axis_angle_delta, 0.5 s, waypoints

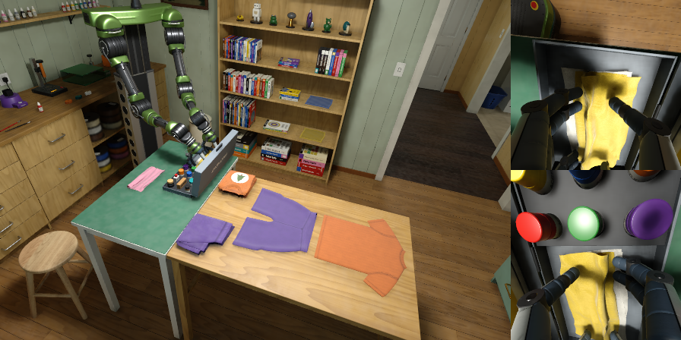R 706 -172 833, 16 6 -98, -92 -35 -17, 47, tips 0 -32 146, 12 32 147, -12 32 147. L 658 -31 837, 0 0 -100, 94 33 0, 37, tips 0 27 146, 12 -27 146, -12 -27 147. Base. Camera 1856 -1167 1895, -48 66 -58, 78 62 6

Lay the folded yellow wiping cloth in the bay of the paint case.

right position: -0.3 0.2 1.7; rotation: -0.33 0.94 0.01 2.1; gripper: 4.6; thumb: 0.0 0.0 -0.1; index: 0.0 -0.1 -0.1; middle: 0.0 -0.1 -0.1
left position: -1.6 1.0 0.4; gripper: 2.3; thumb: 0.0 -0.5 0.0; index: 0.0 0.5 0.0; middle: 0.0 0.5 -0.1
base: 0.0 0.0 0.0
